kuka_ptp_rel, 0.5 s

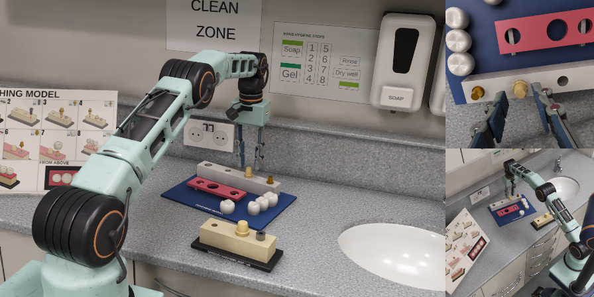R joints 7 60 1 39 -2 77 1, 722 -81 96, 6 -2 -100, 11 99 -1, 38. Torso joints 355. Base. Camera -515 -394 639, 88 28 -37, 32 -95 4

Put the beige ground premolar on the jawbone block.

PTP_REL {A1 0.16, A2 0.52, A3 0.16, A4 2.84, A5 0.24, A6 -3.66, A7 -0.02}
GRIP(37.1)
